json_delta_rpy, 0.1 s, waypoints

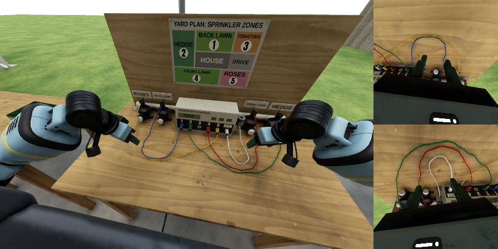R 511 -212 156, 35 8 -93, -24 97 -1, 70. L 441 282 166, 34 -9 -94, 25 97 0, 44. Base. Camera 172 14 543, 71 12 -69, 17 -99 0

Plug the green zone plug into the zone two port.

{"right": {"position": {"x": -0.4, "y": -3.0, "z": 0.9}, "rotation": {"roll": 0.0, "pitch": 0.1, "yaw": -0.1}}, "left": {"position": {"x": 0.5, "y": 0.3, "z": -0.8}, "rotation": {"roll": -0.5, "pitch": 0.0, "yaw": 0.5}}, "base": {"forward": 0.6, "left": 0.1, "turn_left": 0.0}}
